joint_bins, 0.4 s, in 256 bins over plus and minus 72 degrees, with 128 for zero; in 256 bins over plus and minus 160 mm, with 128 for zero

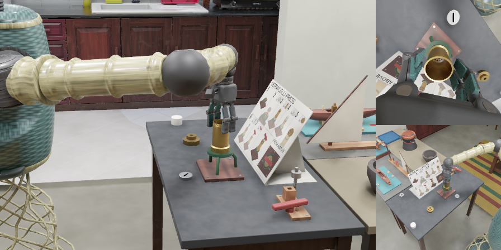R joints 103 43 75 106 98 82 -135, 726 -150 171, -1 0 -100, -29 96 0, 67. Torso joints 597. Camera 79 -1743 791, 30 89 -34, 95 -31 2

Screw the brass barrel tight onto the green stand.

126 128 130 128 127 129 85 97 128
